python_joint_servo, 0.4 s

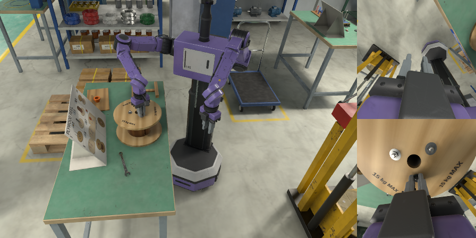R joints 110 43 64 99 -51 -91 -165, 520 -192 1027, 0 0 -100, -89 46 0, 12. L joints 144 -2 4 82 19 -72 -2, 573 213 1114, 0 0 -100, -44 -90 0, 28. Torso joints 828. Base. Camera 1500 407 1981, -71 -27 -66, -38 92 3
right.servo_j([1.915, 0.756, 1.121, 1.722, -0.882, -1.590, -2.882])
right.gripper.move(0.012)
left.servo_j([2.506, -0.031, 0.064, 1.439, 0.328, -1.252, -0.027])
left.gripper.move(0.028)
torso.move(0.828)
base.move(0.000, 0.000, 0.000)

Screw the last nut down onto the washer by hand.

right.servo_j([1.981, 0.730, 1.036, 1.723, -0.855, -1.530, -2.405])
right.gripper.move(0.000)
left.servo_j([2.506, -0.031, 0.064, 1.440, 0.327, -1.251, -0.028])
